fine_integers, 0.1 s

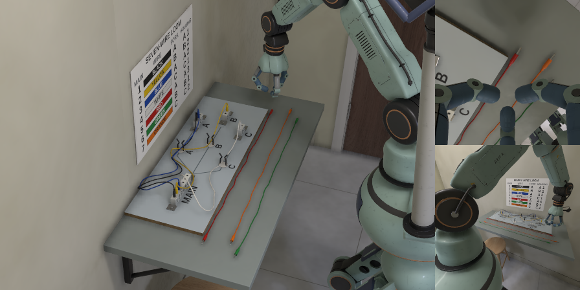R 423 -311 94, 0 1 -100, -100 -3 0, 20, tips 0 -18 132, 16 9 132, -15 9 133. Base. Camera -9 1444 1254, 26 -75 -61, -94 -34 2
42343,-31072,9408,-22449,21877,201,2004,0,-1809,13245,1557,908,13219,-1549,907,13274,0,0,0

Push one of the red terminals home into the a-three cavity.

41933,-33768,5008,-22214,22222,133,2056,0,-1878,13261,1541,912,13266,-1528,909,13276,2,0,0
